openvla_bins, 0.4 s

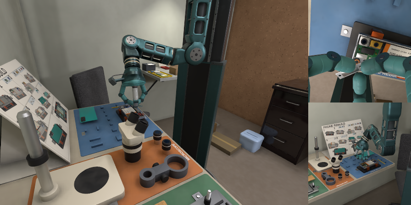R -83 13 658, -1 92 38, -24 -37 90, 11, tips 0 -15 136, 10 6 135, -13 8 137. Base. Camera 1160, 2 -92 -38

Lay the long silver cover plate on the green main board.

110 120 146 126 178 150 13 128 128 128 128 128 128 128 128 128 128 128 128
